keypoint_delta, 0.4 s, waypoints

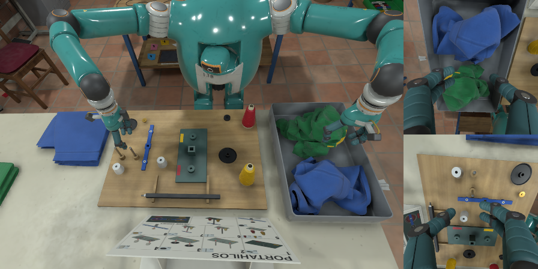R -310 626 426, -1 100 -2, -8 2 100, 43, tips 0 -37 146, 12 24 147, -12 24 147. L 391 585 364, 0 100 0, -100 0 3, 64, tips 0 44 146, 12 -37 147, -12 -37 147. Base. Camera 1622, -5 83 56, 100 6 0

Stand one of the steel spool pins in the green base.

R500517500504500520497499481t500513499i500492499m500492499 L500500500508500500493500500t500494499i500500500m500500500 B500500500
